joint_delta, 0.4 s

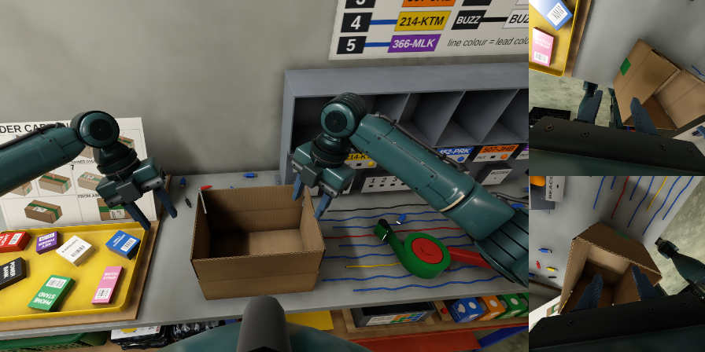R joints 56 25 -54 93 67 -103 102, 471 -94 228, -6 17 -98, -73 -68 -7, 52. L joints 62 51 -69 92 95 -87 56, 447 221 210, -19 -32 -93, 34 -91 24, 50. Torso joints 484. Base. Head 0 44. Camera 111 0 656, 72 0 -70, 0 -100 0

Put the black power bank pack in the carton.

R603320348412426496453500 L557433463477439454217500 B500500500
